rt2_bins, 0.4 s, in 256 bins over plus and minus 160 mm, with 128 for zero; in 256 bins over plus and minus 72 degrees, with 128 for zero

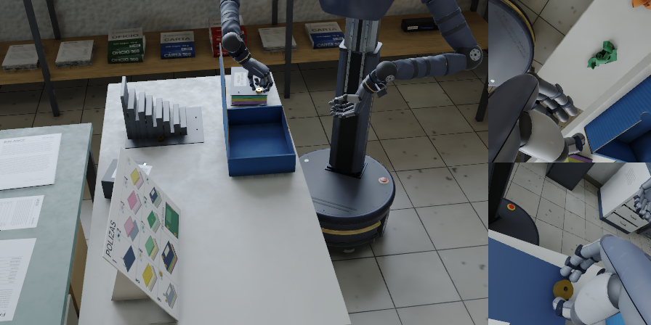R 299 -286 870, 1 -1 -100, -23 97 -1, 28, tips 16 25 124, 23 69 125, 6 68 125, -10 40 66, -21 39 60. L 389 42 916, 33 -92 -21, 7 -20 98, 24, tips 15 -28 124, 21 -66 125, 4 -66 125, -12 -67 122, -28 -69 109. Base. Camera 2092 494 2046, -71 -34 -62, -42 91 -2

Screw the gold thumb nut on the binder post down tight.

0 128 128 128 128 128 146 201 127 126 128 128 124 128 128 124 128 128 128 128 128 128 128 128 128 128 128 128 128 191 128 128 128 128 128 128 128 128 128 128 128 128 128 128 128 128 128 128
